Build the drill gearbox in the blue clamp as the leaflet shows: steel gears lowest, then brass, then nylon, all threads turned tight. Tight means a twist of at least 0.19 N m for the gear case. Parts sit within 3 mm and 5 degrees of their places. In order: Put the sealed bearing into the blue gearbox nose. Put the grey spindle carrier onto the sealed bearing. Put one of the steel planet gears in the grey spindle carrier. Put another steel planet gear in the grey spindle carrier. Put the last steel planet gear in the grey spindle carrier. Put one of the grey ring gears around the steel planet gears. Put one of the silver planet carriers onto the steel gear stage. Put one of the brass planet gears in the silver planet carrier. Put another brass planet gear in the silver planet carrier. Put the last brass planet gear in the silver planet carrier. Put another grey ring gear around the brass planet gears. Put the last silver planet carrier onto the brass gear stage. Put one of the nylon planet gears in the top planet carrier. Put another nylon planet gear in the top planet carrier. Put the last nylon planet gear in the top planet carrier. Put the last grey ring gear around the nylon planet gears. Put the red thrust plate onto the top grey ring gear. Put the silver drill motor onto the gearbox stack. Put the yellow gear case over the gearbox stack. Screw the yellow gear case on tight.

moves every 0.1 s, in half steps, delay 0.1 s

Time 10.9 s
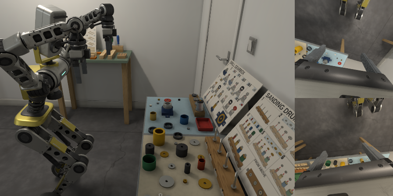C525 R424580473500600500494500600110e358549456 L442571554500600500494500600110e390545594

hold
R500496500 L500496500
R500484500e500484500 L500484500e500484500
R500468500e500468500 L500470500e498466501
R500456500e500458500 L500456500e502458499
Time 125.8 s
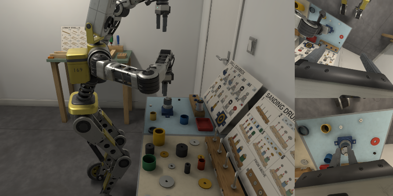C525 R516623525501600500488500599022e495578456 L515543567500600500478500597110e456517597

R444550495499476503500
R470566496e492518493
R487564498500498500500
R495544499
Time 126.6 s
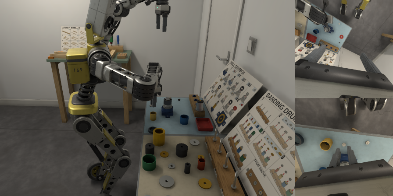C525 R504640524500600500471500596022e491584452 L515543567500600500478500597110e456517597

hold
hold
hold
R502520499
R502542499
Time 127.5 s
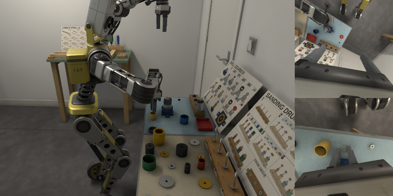C525 R504648523500600500470500596022e491588453 L515543567500600500478500597110e456517597

R500512500
hold
hold
hold
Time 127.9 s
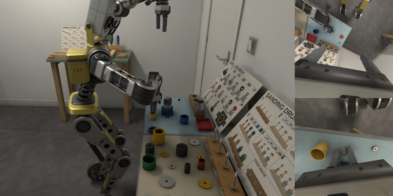C525 R504652523500600500470500596022e491589453 L515543567500600500478500597110e456517597

R500498500500500500478
hold
R500500500
hold
R500492500
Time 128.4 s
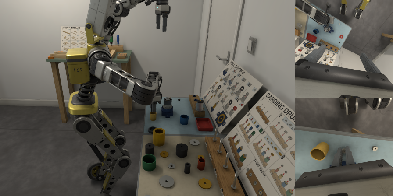C525 R504652523500600500470500596012e491589453 L515543567500600500478500597110e456517597

R500476500
R500452500
R500428500
R503408501
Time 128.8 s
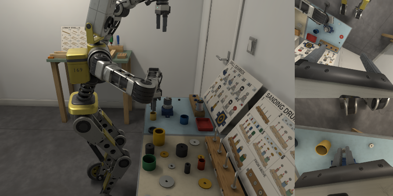C525 R504645523500600500471500596012e491587452 L515543567500600500478500597110e456517597

R507398501e507454501
R514410501498490501500
R521438500498476501500
R525468500499466503500
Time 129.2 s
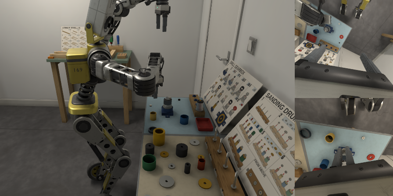C525 R506625523500600500466500594012e492578453 L514543567500600500478500597110e456517597

R531488498500462500500
R534498499500462500500
R535502501500462500500
R535504501500462500500
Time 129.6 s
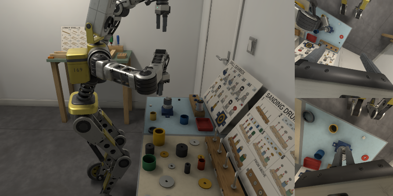C525 R512622523499600500441500581012e494577454 L514542567500600500478500597110e456517597

R535504501502462499500
R532504500502466499500
R527502499499470498500
R521502500499478498500
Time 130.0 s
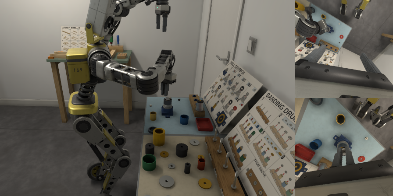C525 R520623523499600501422499562012e495578456 L515543567500600500478500597110e456517597

R513502499500486500500
R507502501500492500500
R504500500500496500500
R503500501500498500500
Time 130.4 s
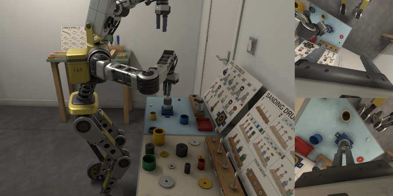C525 R522624523500600500416500554012e496579457 L515543567500600500478500597110e456517597

hold
R500500500
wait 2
R499512498
R499522498
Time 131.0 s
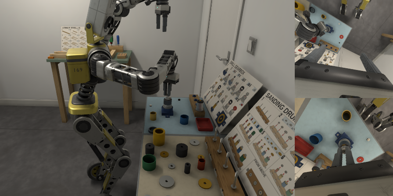C525 R522624523500600500416500554012e496579457 L515543567500600500478500597110e456517597

R500522500
R500514500
R500512500
R500512500
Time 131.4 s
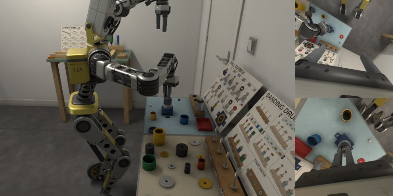C525 R522628523500600500416500554012e496580457 L515543567500600500478500597110e456517597

R500508500
hold
hold
R500500500500500500510
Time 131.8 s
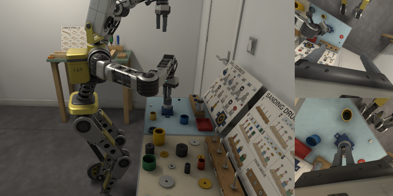C525 R522629523500600500416500554012e495581456 L515543567500600500478500597110e456517597

hold
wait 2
R500498500
R500486500
R498472501
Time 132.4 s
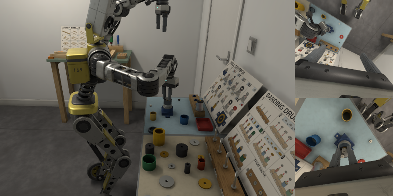C525 R522629523500600500416500554022e495581456 L515543567500600500478500597110e456517597

R488470511500508500500
R478478522500518500500e510484510
R475490528500528500500
R475496528500534500500
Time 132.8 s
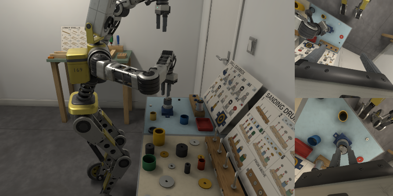C525 R520624525500600500419500559022e497578458 L514542567500600500478500597110e456517597

R473498529500536500500
R468500532500538500500
R467500535500538500500
R467500535500536500500
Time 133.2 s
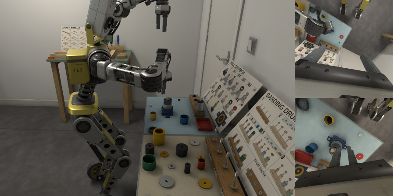C525 R515623531500600500435500576022e500578462 L514542567500600500478500597110e456518597

R467500535500536500500
R466502533501538502500
R469504531501538502500
R471510530500536500500
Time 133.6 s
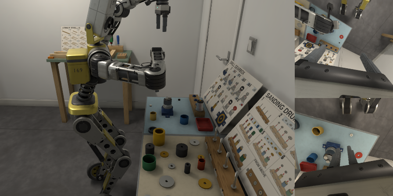C525 R507623539500600500461500592022e504578468 L514543567500600500478500597110e456518597

R474524526500532500500
R478542522500528500500
R484556516500516500500
R490562510
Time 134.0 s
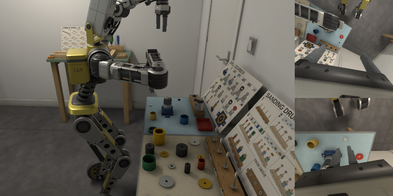C525 R502627544500600500482500598022e506580473 L514543567500600500478500597110e456518597

R496550505
R498532501
R500516500
R500510500
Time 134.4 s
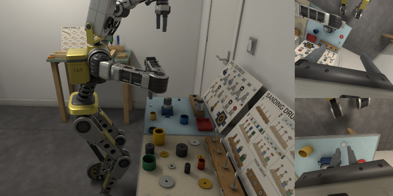C525 R500639546500600500487500599022e506586475 L515543567500600500478500598110e456517597

hold
hold
hold
R502520499
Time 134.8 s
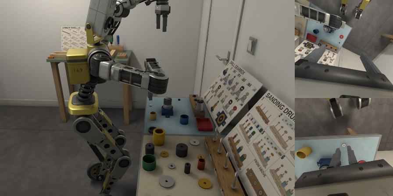C525 R500640546500600500487500599022e506587475 L515543567500600500478500597110e456517597

R502542499
R502548499e496516498
R500540500
R500530500
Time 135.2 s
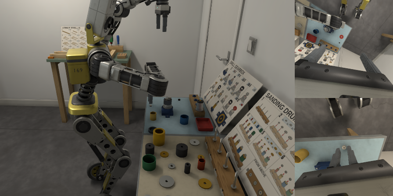C525 R500647546500600500487500599022e506589475 L515543567500600500478500598110e456517597

R500524500
hold
R500504500
hold
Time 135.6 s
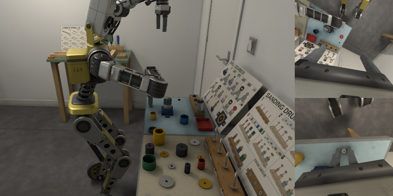C525 R500652546500600500487500599022e505592475 L515543567500600500478500597110e456517597

hold
R500500500500502500478
hold
hold
hold
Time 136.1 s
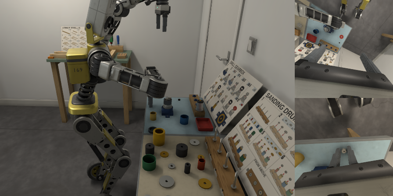C525 R500652546500600500488500599022e505592475 L515543567500600500478500597110e456517597

hold
hold
R500492500
R500476500
R500452500
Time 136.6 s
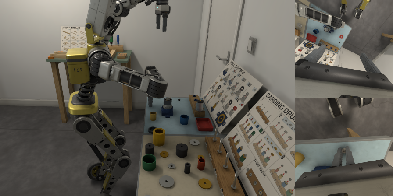C525 R500652546500600500488500599012e505591475 L515543567500600500478500597110e456517597

R500428500
R503412498
R508402493
R511414491500506500500
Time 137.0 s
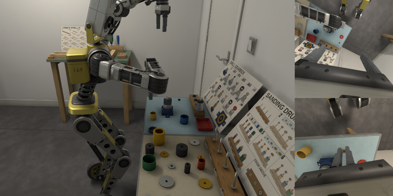C525 R500640546500600500488500599012e506585474 L515543567500600500478500597110e456517597

R515442489500520500500e498464488
R516468488501532502500
R518482487501536502500
R522490485500538500500
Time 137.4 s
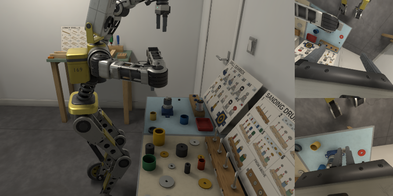C525 R503624544500600501501499600012e506577472 L515542567500600500478500597110e456516597

R522496483497538499500
R522500483500536500500
R522502483500536500500
R522502483500536500500
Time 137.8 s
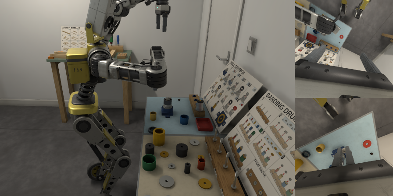C525 R507622541500600500525500597012e504577469 L515543567500600500478500597110e456516597

R524502482500536500500
R524502482500536500500
R524502482499536498500
R524500482499536498500
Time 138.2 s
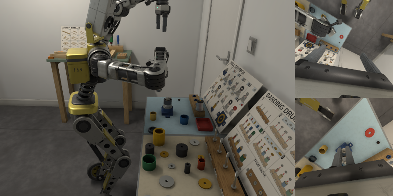C525 R513623537500600500553500585012e502577466 L515543567500600500478500597110e456516597

R525500483500536500500
R523502484500536500500
R522502483500536500500
R521502484500532500500
